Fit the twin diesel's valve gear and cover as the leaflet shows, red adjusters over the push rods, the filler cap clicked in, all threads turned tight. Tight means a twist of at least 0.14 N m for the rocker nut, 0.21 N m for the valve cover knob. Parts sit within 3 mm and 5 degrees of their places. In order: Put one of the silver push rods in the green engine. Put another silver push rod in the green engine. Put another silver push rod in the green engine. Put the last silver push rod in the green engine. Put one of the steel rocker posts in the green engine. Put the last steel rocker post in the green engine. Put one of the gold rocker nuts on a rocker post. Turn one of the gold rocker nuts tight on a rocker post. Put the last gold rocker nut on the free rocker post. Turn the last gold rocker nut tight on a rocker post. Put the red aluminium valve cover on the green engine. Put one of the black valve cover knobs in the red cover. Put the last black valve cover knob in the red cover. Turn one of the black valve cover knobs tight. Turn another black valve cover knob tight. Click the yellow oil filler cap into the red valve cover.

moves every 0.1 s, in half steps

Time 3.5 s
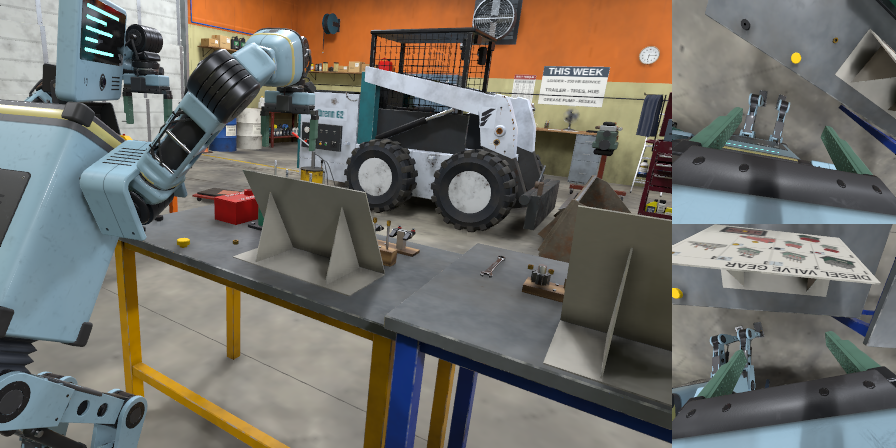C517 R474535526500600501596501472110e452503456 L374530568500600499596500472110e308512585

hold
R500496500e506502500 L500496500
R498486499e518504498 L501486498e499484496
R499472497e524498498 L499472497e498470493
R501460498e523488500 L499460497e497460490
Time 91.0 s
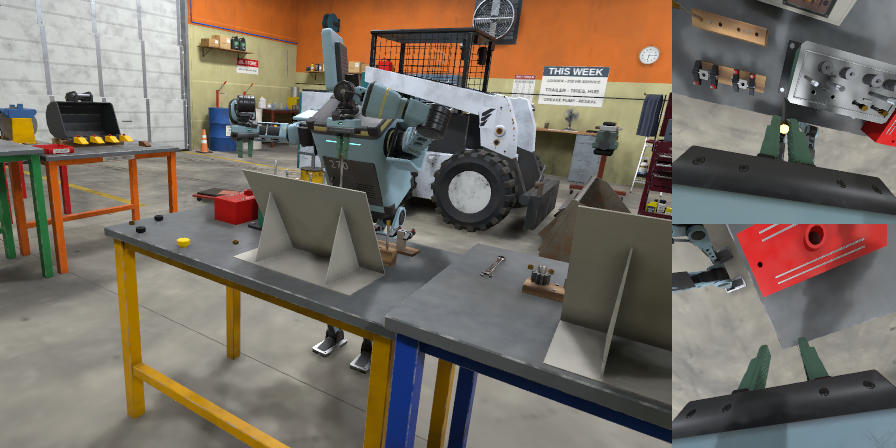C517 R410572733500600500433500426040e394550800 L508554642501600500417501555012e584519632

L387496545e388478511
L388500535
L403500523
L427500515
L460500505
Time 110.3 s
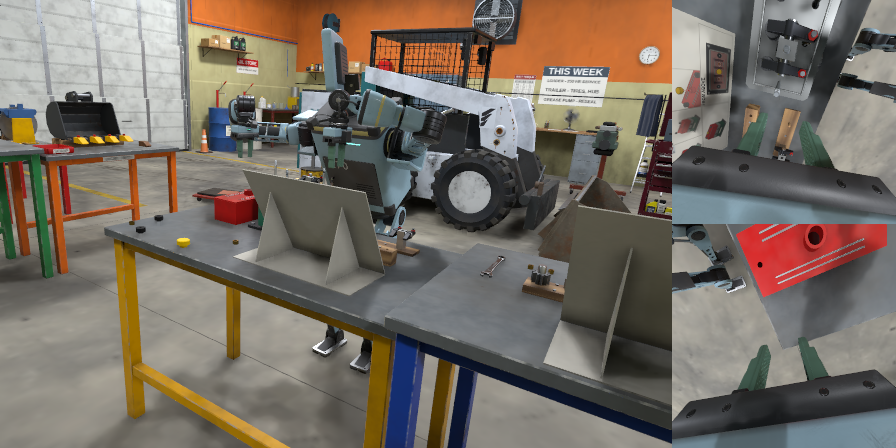C517 R410572733500600500433500426040e394550800 L508562632499600500555500584046e584524630

L594558461e595540502
L594564463e595544508
L594564461e594538516
L594564461
L594564463
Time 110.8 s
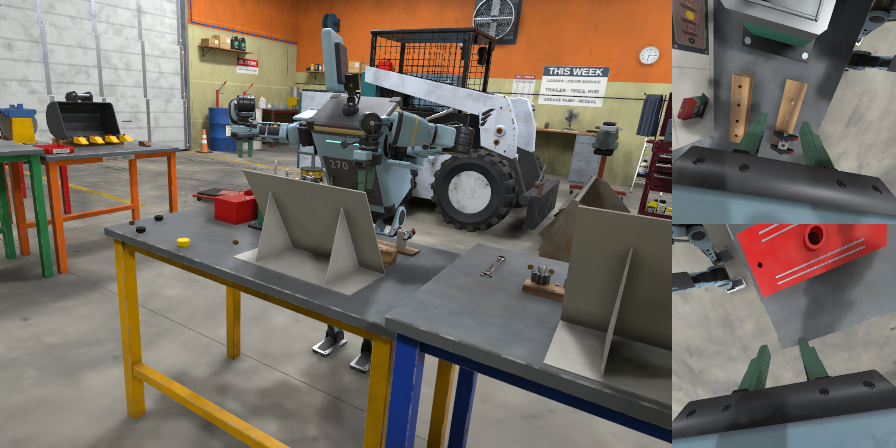C517 R410572733500600500433500426040e394550800 L534579621499600500556500583046e609535633

L594564463
L594564461
L594564463
L589564466501502498500
L562566475
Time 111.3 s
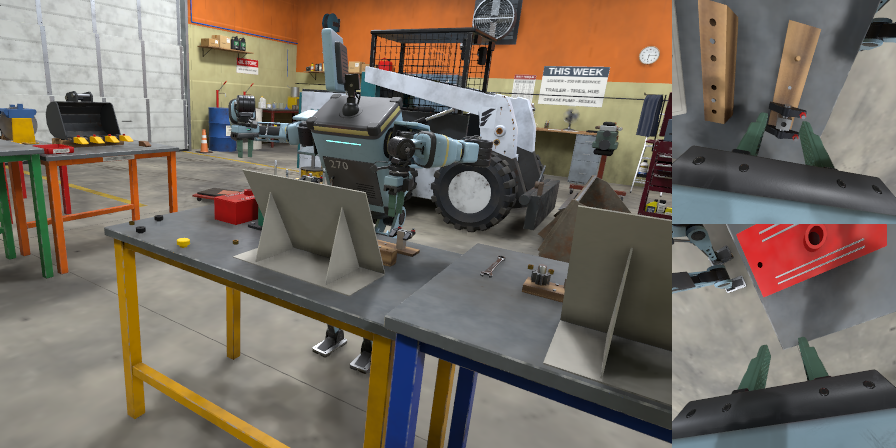C517 R410572733500600500433500426040e394550800 L558596611500600501556500583046e628544643

L537568485
L515564495498500499500
L504556499
L500534500
hold
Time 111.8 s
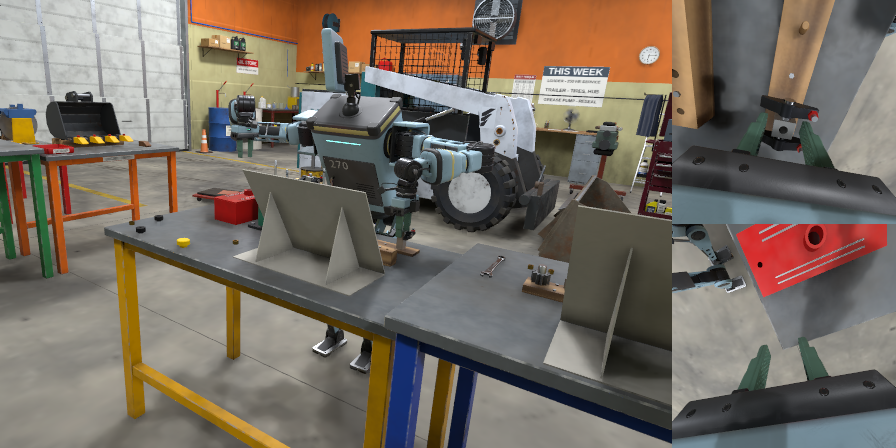C517 R410572733500600500433500426040e394550800 L563612609500600500556500583046e631548645

hold
hold
L500500500500500500460
L500500500500500500460
L500500500500500500461
hold
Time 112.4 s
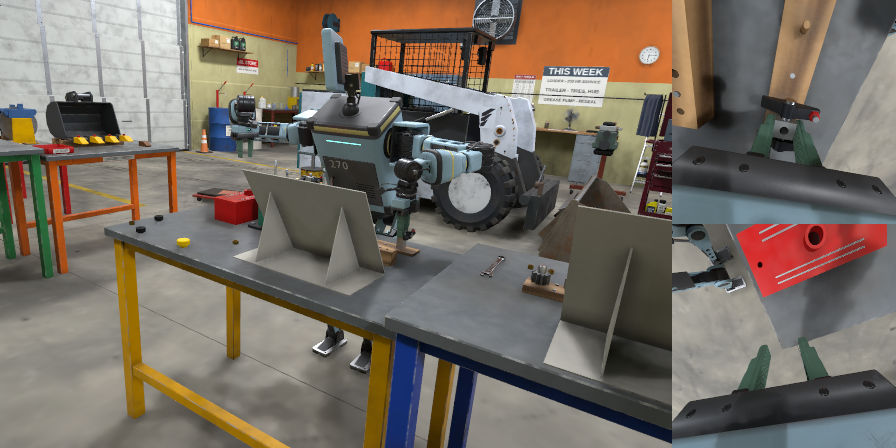C517 R410572733500600500433500426040e394550800 L563612609500600500556500583026e631548645

hold
hold
L500488500e502492501
L500470500e502486501
L498444499
L498416499
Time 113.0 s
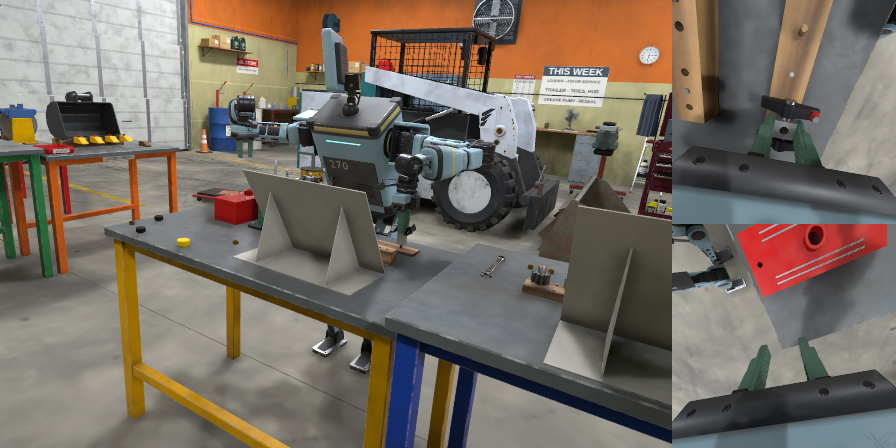C517 R410572733500600500433500426040e394550800 L563606609500600500556500583026e631546645

L498424499
L500460500
hold
hold
hold
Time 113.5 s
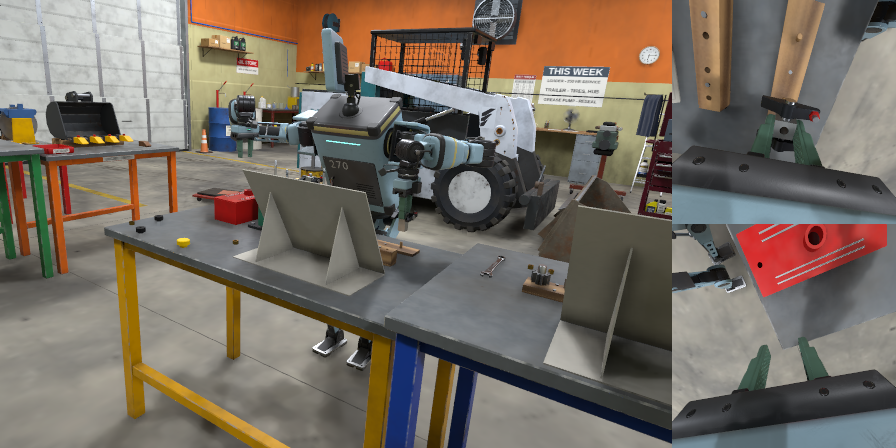C517 R410572733500600500433500426040e394550800 L563596609500600500556500583026e631544645

B503500500
B513500500
B527500500
B541500499
B552500499
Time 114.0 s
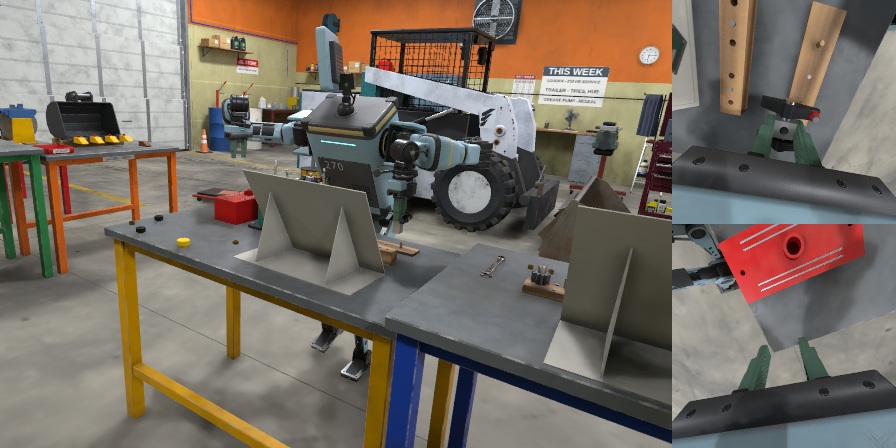C517 R403571722499600500433500426040e388550792 L556596598500600500556500583026e626544636

B558500499
B560499499
B560499499
B556500499
B548500499
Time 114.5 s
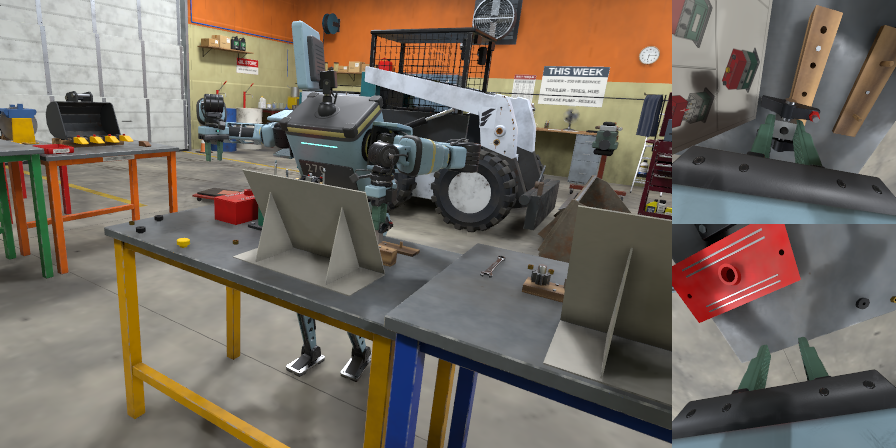C517 R385572696500600500432500426040e370550766 L537596571500600500557500582026e607544610

B536500499
B523500500
hold
hold
hold
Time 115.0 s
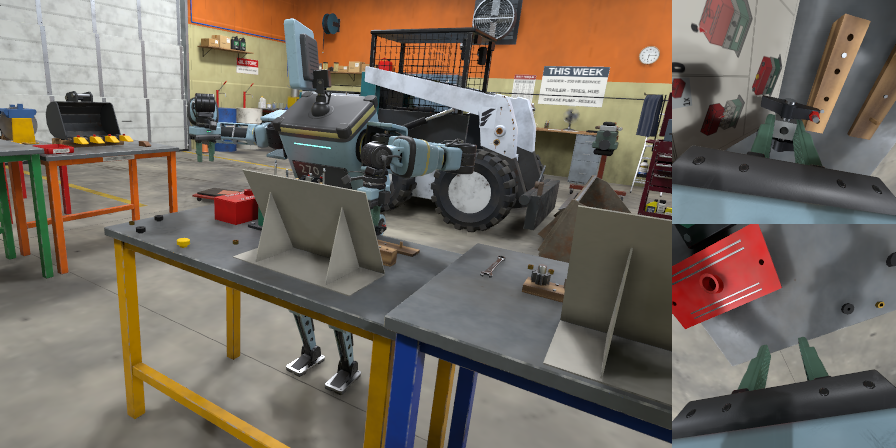C517 R380572690500600500432500426040e364550757 L533596565500600500557500582026e601544601

hold
hold
hold
hold
hold
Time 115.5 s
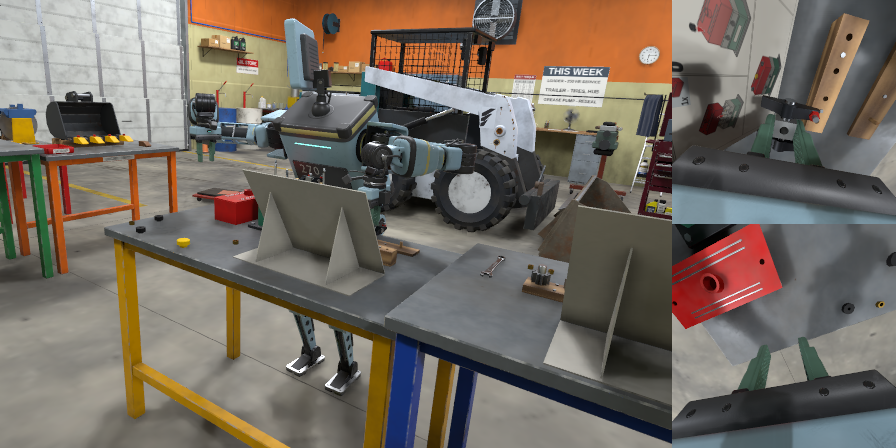C517 R380572690500600500432500426040e364550758 L533596565500600500557500582026e601544601

R477520481500498500497e499498497
R451540459500498500497e496504486
R433556444500496500500
R423564437
R418568431499496502500
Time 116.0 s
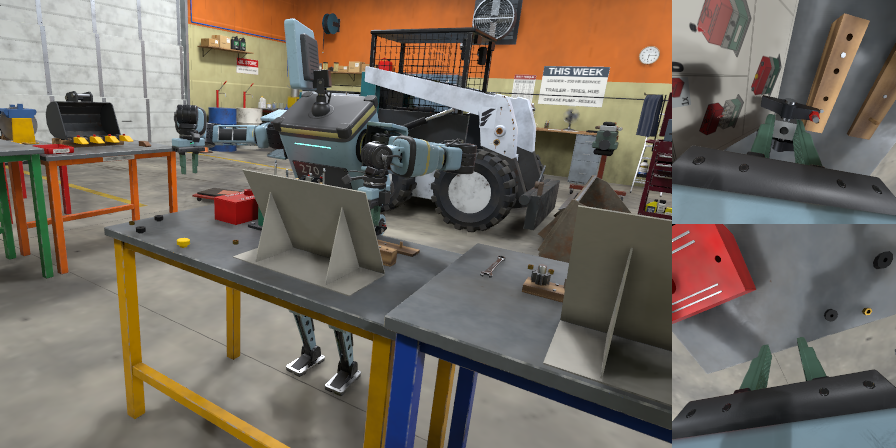C517 R365584677500600501434501425037e363553751 L533596565500600500557500582026e601544601

R418570431499496502500
R416570430497494501500
R416570432
R416570432499496502500e503516431
R416570432499496502500e507516420
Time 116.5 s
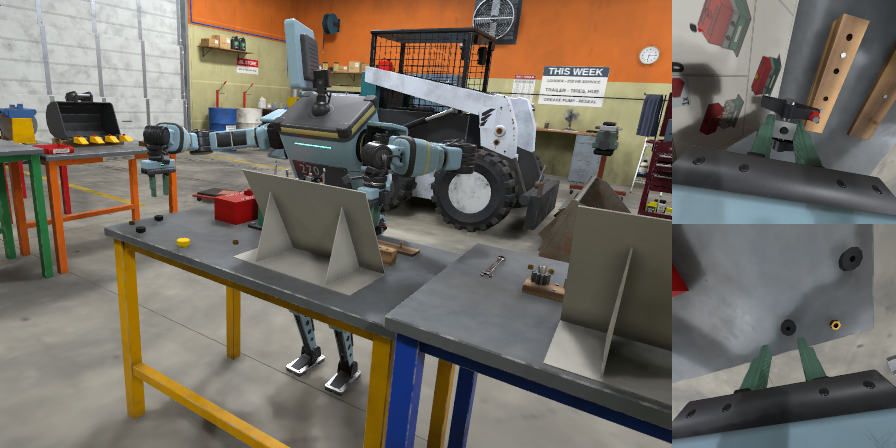C517 R343603659501600500438501422037e363560734 L533596565500600500557500582026e601544601

R420562433499496502500e513516415
R426560438499496502500
R434552447499496504500
R446546455499496504500
R466528471
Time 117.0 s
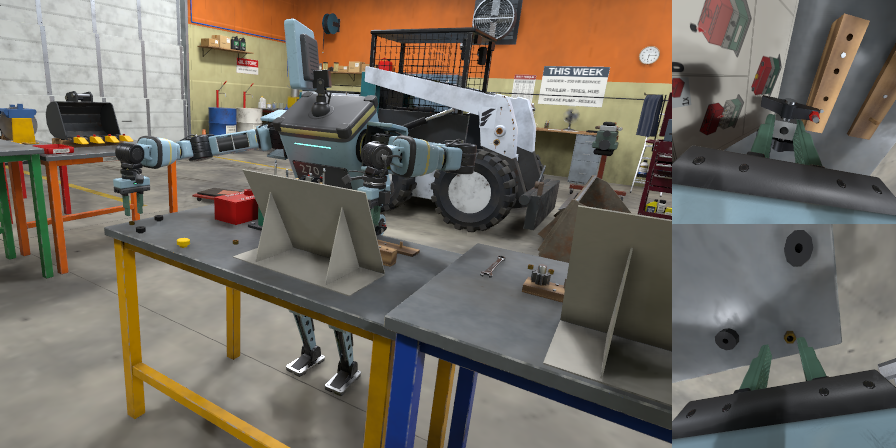C517 R326617645501600500440501420037e368563711 L533596565500600500557500582026e601545601

R485510488
hold
hold
R501514498500464500500
R501528498502436501500
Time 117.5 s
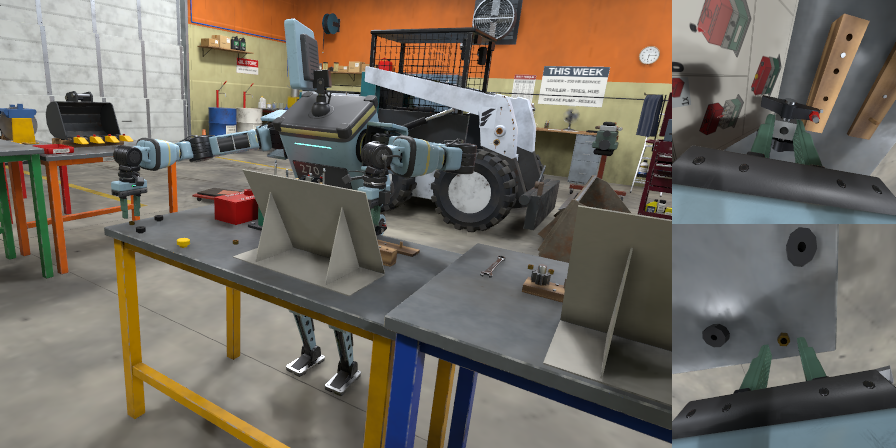C517 R325620644500600500455500411037e369563707 L533596565500600500557500582026e601545601

R503532499502452501500
R501528498500482500500
R500516500
R499506502
hold
hold
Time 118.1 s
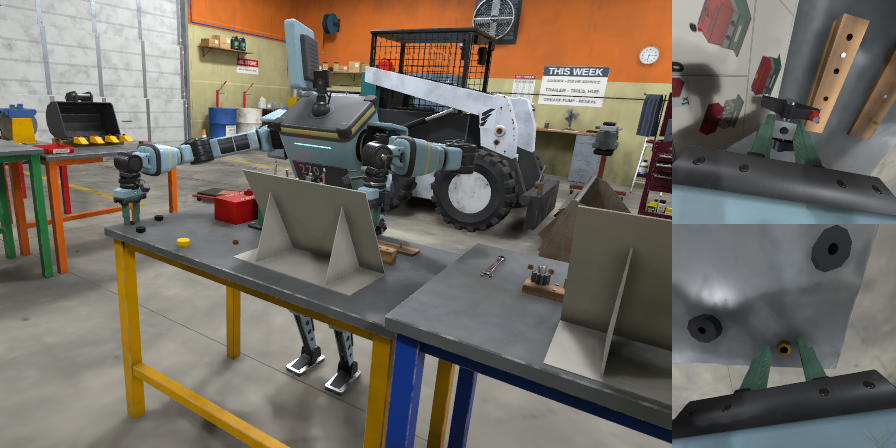C517 R325624644500600500469500405037e370566706 L533596565500600500557500582026e601545601

R500500500500500500463
hold
hold
hold
hold
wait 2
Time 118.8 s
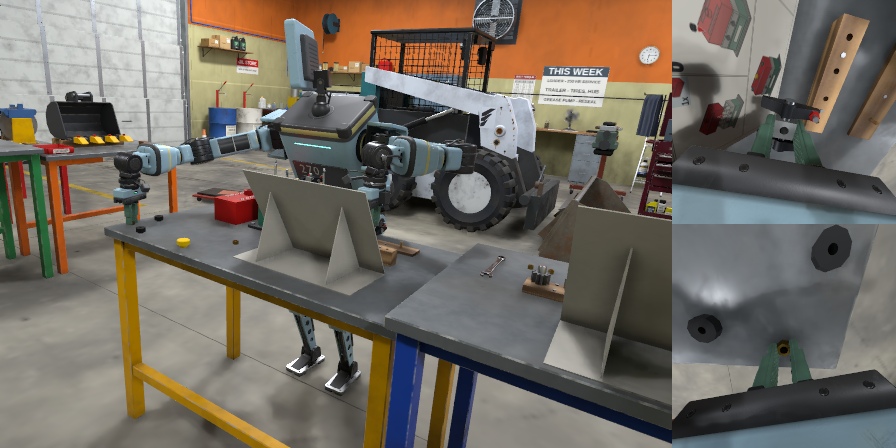C517 R325624644500600500469500405016e370566706 L533596565500600500557500582026e601545601

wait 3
R500498500
R500482500 L500494500
R500464500 L500490500
R499456502 L500486500
R500458500 L500488500
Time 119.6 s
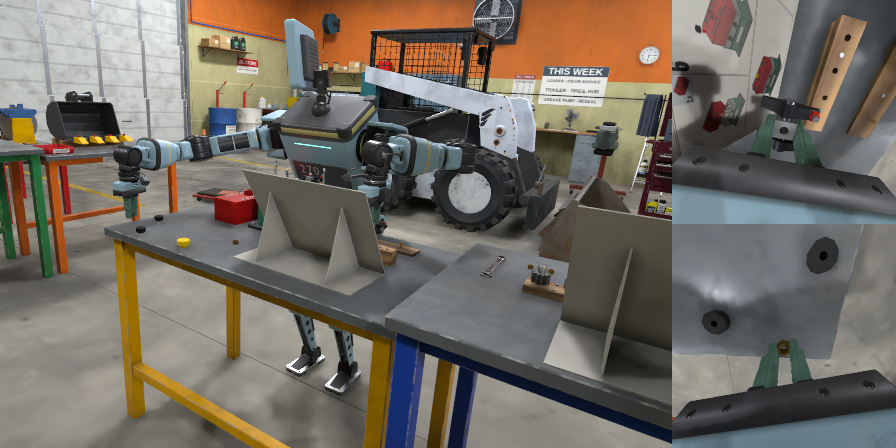C517 R325617644500600500469500405016e369563707 L533594565500600500557500582026e601544601

R500474500
hold
hold
B498500500
B490501500
L501496503 B476503501
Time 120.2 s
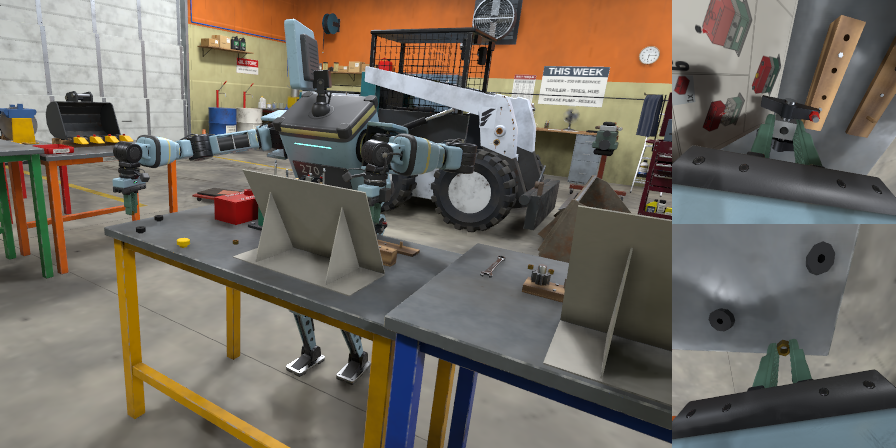C517 R326616645500600500469501405016e370562708 L533594566500600500557499582026e602544602

B462504501
B455505501
B459504501
B472503501
B489501501
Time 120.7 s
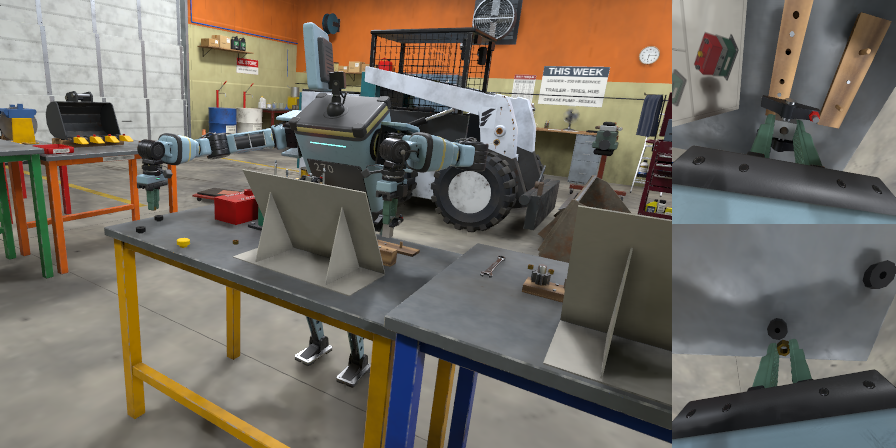C517 R340614660500600500469500405016e383562723 L548594582500600500556500583026e615544618

hold
hold
R500500500
hold
hold
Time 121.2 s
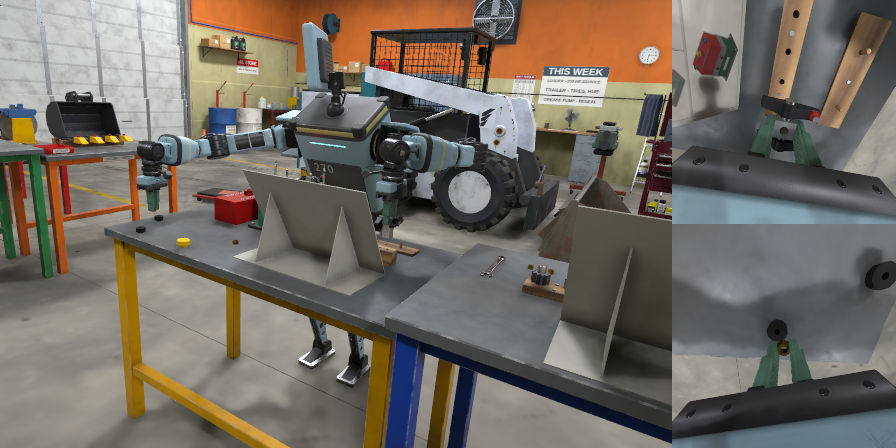C517 R340615659500600500469500405016e383562723 L547594582500600500556500583026e615544618

hold
L495496502
L472480513
L443462524
L417446536
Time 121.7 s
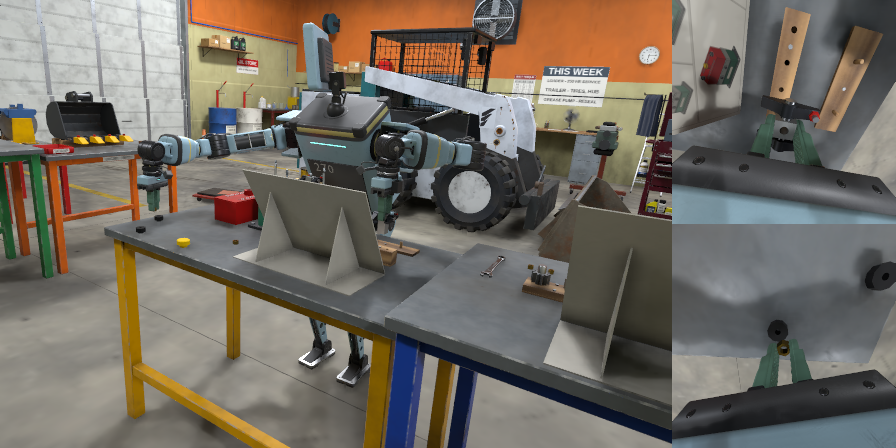C517 R340615659500600500469500405016e383562723 L542590584500600500556500583026e612543615

L404438544
L402434550e424464463
L404434555e420456468
L407434558499498502500
L408436561
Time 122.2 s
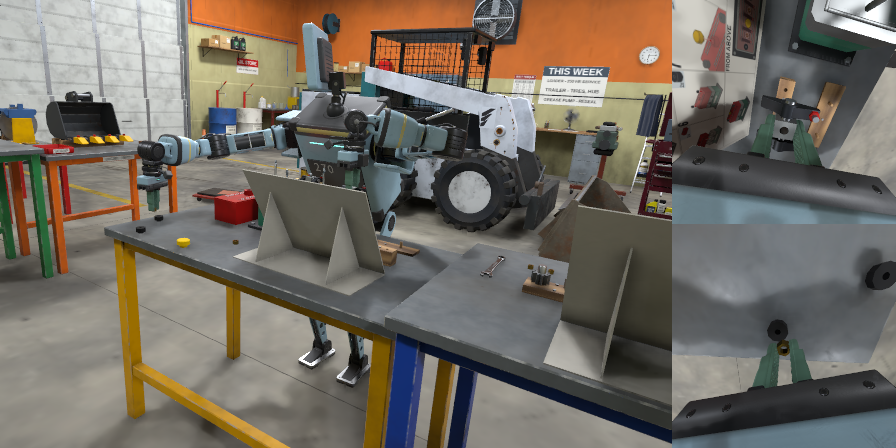C517 R340615659500600500469500405016e383562723 L516573598500600500556500583026e591534606

L412436562
L413434565e410454491
L417438568e411448500
L419444573e411450507
L416462581e407462510
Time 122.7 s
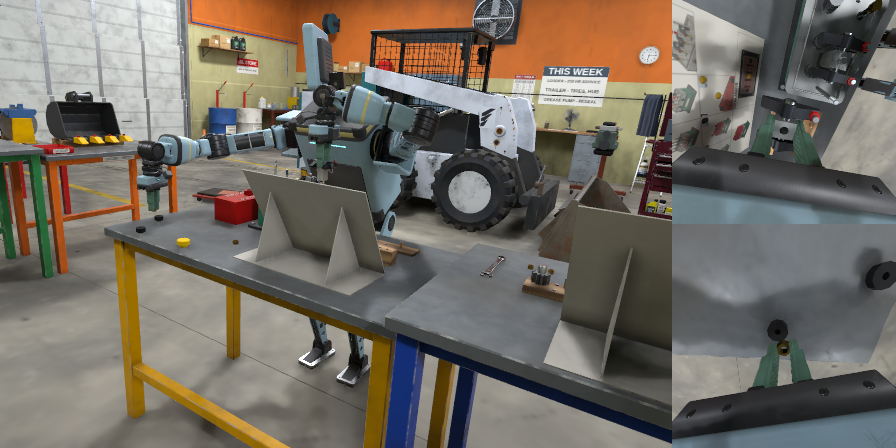C517 R340615659500600500469500405016e383562723 L493557617500600500556500583026e566521604

L416482587e405468515
L418492594e403472521
L421494597e405474528
L424498600e404474536
L431502599
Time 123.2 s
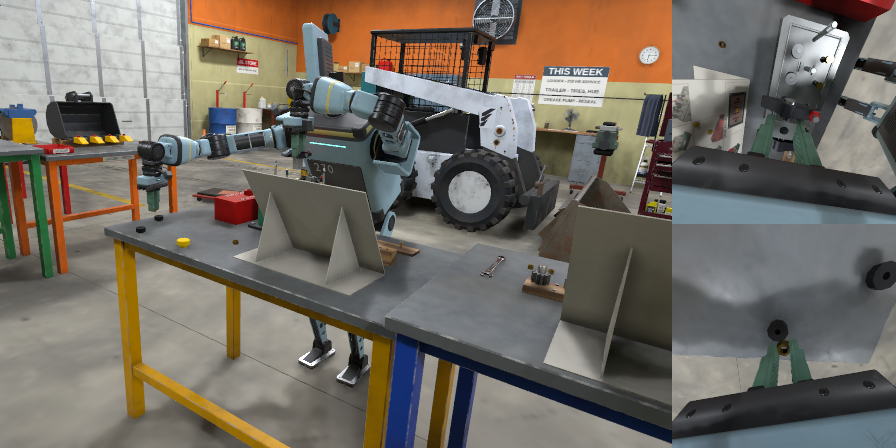C517 R340615659500600500469500405016e383562723 L471555642501600500556500583026e540514611

L447506585
L460510564
L480506533
L494500511
hold
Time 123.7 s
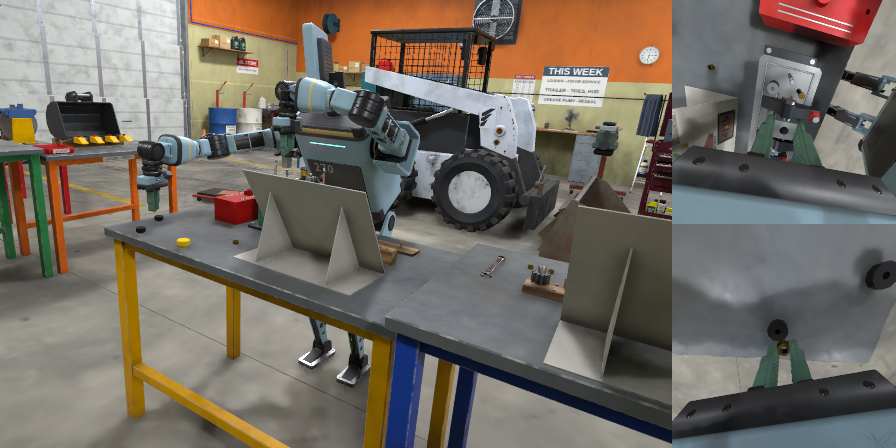C517 R340615659500600500469500405016e383562723 L462557657501600500556500583026e527512617

hold
L503502499499500502500
L505506498
L503510497
L501514498
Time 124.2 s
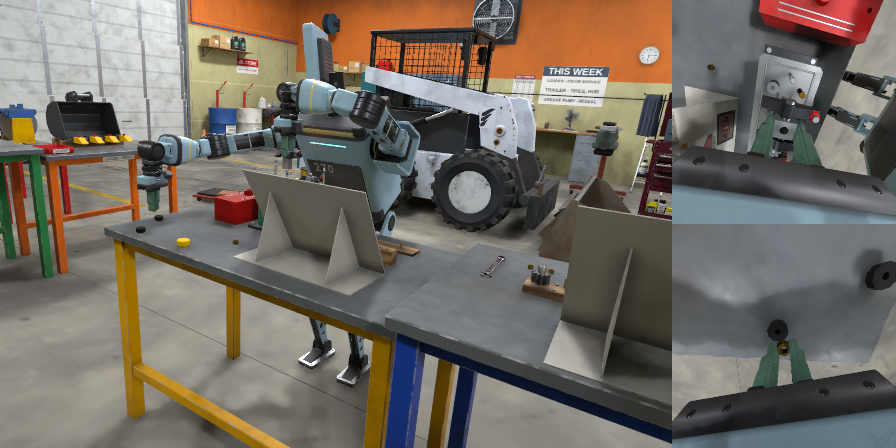C517 R340615659500600500469500405016e383562723 L463558656500600500556500583026e528513616

L500524500
L501534503e500512494
L501544503e498516493
L500548500e498518493
L500552500
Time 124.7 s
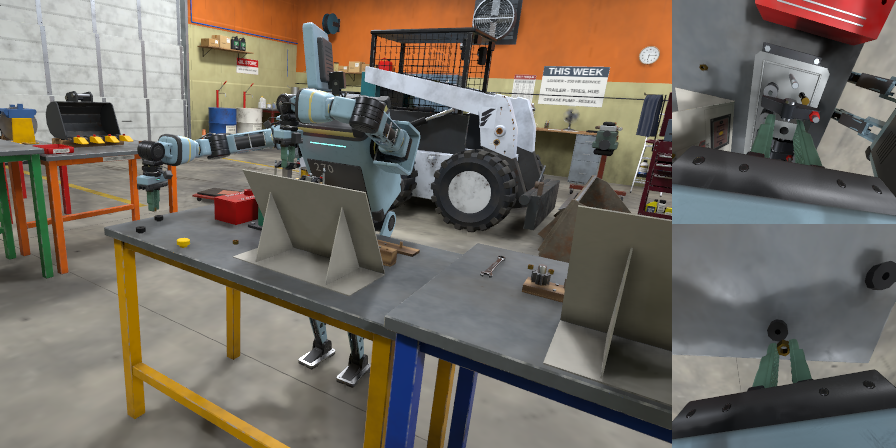C517 R340615659500600500469500405016e383562723 L463569656500600500556501583026e527517614

L499548502
L499534502
L499520502
L499508502502502501500
hold
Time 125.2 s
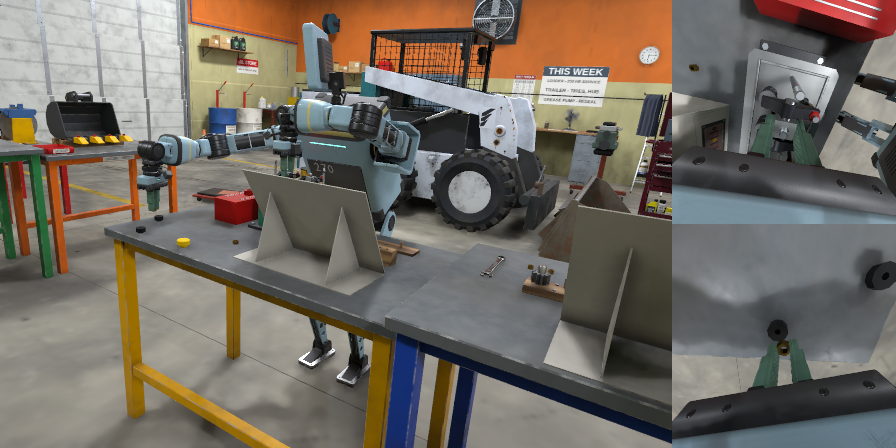C517 R340615659500600500469500405016e383562723 L463577656500600500556500583026e526522613

hold
L499504502500500500520
hold
hold
hold
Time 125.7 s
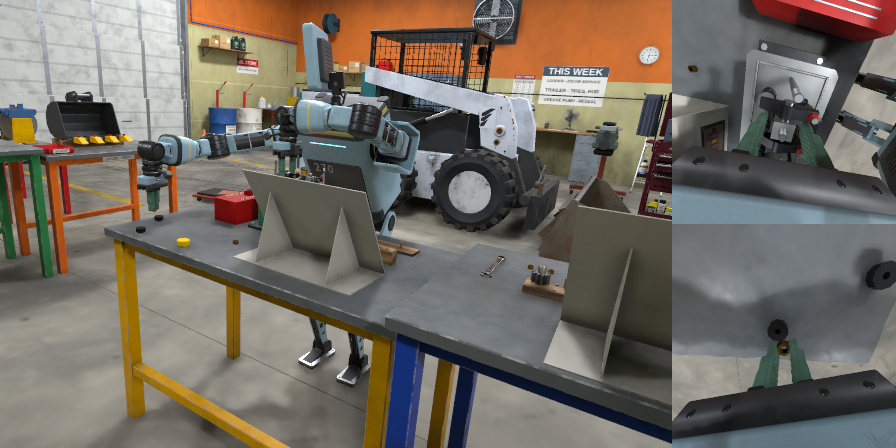C517 R340615659500600500469500405016e383562723 L462577657500600500556500583046e526522613

R504496499500498500500 L503496499
R533486497500486500500 L503470499
R566472494500472500500 L508446494
R594458493500460500500 L530444481e536472494
R610452490501452498500 L555456464e562478481
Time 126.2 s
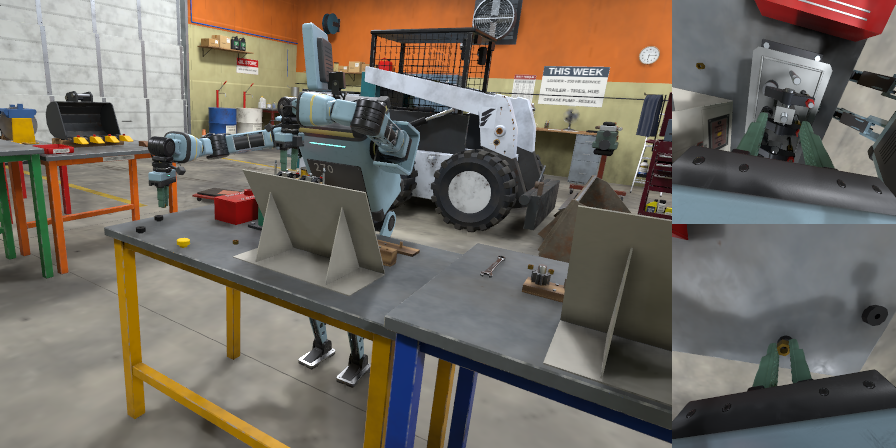C517 R352609658499600500487500401016e381562729 L465568655500600500556500583046e530518613

R618450489501448498500 L577464449e590492468
R619450487501448498500 L594468438e607498468
R618450489501450498500 L602470434e617500474
R618450489501450498500e501478485 L602472434
R618448489501448498500e501460479 L602474432
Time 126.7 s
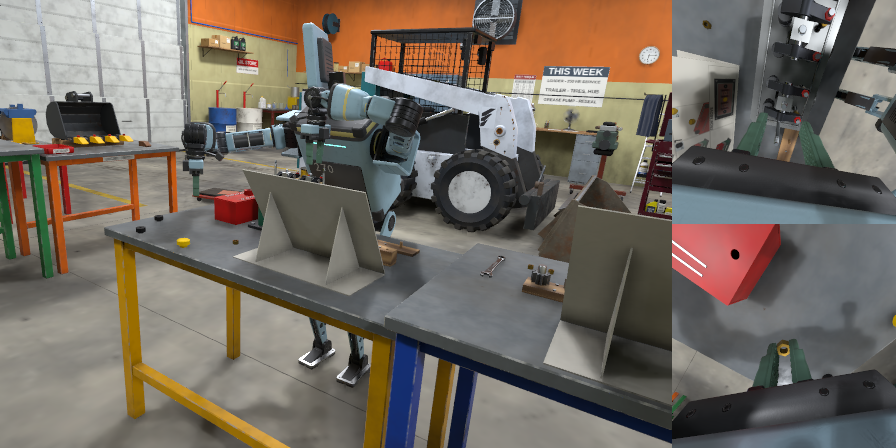C517 R383596655499600499534500406016e380559730 L490560639499600500556501583046e559517606

R618448489503448499500e504446472 L604476433
R618448489503448499500e509442463 L604478433
R618450489501448498500e513446458 L604480433
R618450489501448498500e519446454 L604480433
R618448489501448498500e529448442 L604480433
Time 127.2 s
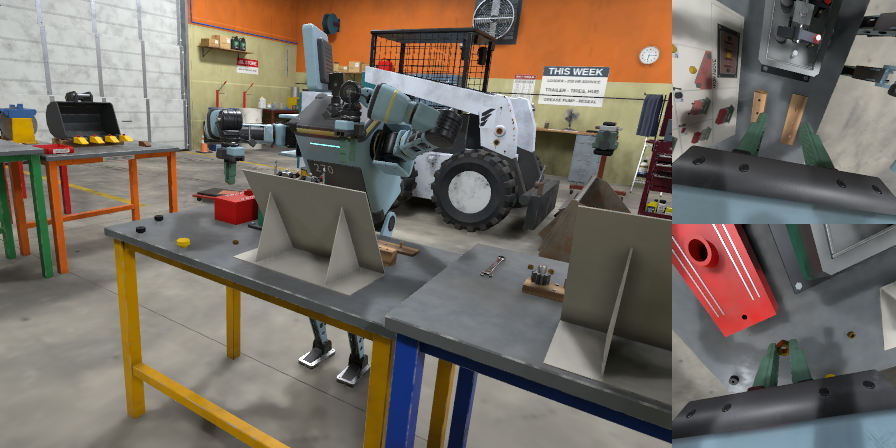C517 R415583652499600500574500433016e383545720 L518554621499600500556500583046e590524608

R617446488501448498500e536438441 L602478432499498497500
R617452488503448499500e541448438 L600480433
R617454488500450500500e547462434 L583484445501500498500
R618458489500448500500e556450437 L563488459
R620472489501446498500e562452439 L534494476e523502514
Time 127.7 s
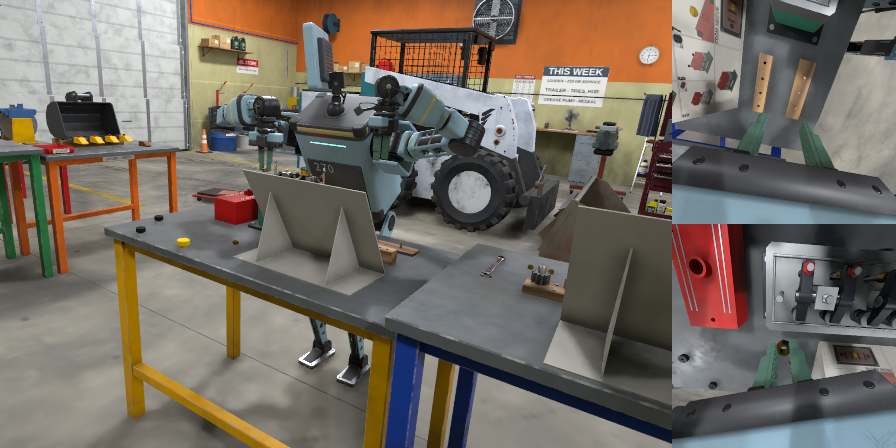C517 R447569649499600500597501476016e395531703 L541549606499600500556500583046e609530615

R623482488501446498500e568474435 L511498493
R624486486500446500500e575486433 L500498500
R621490488500448500500e580490437
R601498489499456497500e569498450
R577506493499466497500e552500466
